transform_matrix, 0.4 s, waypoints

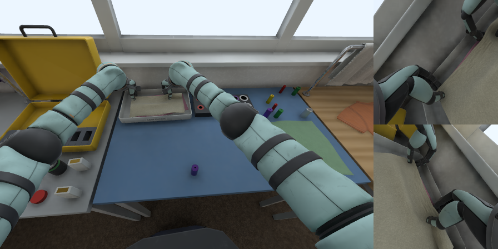R 744 -9 26, 0 0 -100, 88 48 0, 10, tips 13 27 104, 18 50 106, 4 50 105. L 754 151 29, 0 0 -100, -100 10 0, 12, tips 13 -28 104, 18 -53 105, 4 -53 105. Base. Head -8 38. Camera 210 -12 492, 60 -11 -79, -14 -99 4
right matrix: -0.476 0.879 -0.001 0.744 0.879 0.476 -0.003 -0.009 -0.002 -0.002 -1.000 0.026; gripper: 0.010; thumb: 0.013 0.027 0.104; index: 0.018 0.050 0.106; middle: 0.004 0.050 0.105
left matrix: -0.097 -0.995 0.001 0.754 -0.995 0.097 0.002 0.151 -0.002 -0.001 -1.000 0.029; gripper: 0.012; thumb: 0.013 -0.028 0.104; index: 0.018 -0.053 0.105; middle: 0.004 -0.053 0.105
base: 0.000 0.000 0.000
head: -0.141 0.663

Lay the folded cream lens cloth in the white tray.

right matrix: -0.469 0.883 -0.003 0.749 0.883 0.469 0.002 -0.009 0.004 -0.001 -1.000 0.028; gripper: 0.021; thumb: 0.013 0.023 0.105; index: 0.018 0.055 0.105; middle: 0.004 0.056 0.105
left matrix: -0.090 -0.996 -0.002 0.760 -0.996 0.090 0.004 0.150 -0.003 0.003 -1.000 0.033; gripper: 0.020; thumb: 0.012 -0.023 0.105; index: 0.018 -0.056 0.105; middle: 0.004 -0.055 0.105
head: -0.143 0.664
